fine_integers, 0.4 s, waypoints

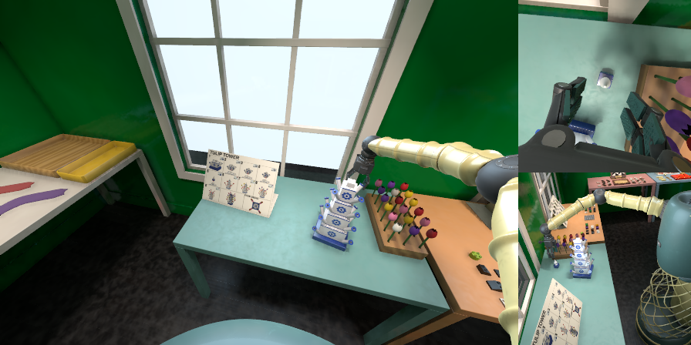R 981 -276 154, 0 1 -100, -17 -99 -1, 70. Base. Camera 135 23 793, 76 21 -61, 27 -96 0
98070,-27632,15384,-31181,2693,63,6984,0,0,0

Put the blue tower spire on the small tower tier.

98432,-27775,10995,-31255,2866,-101,6983,37,1,-5
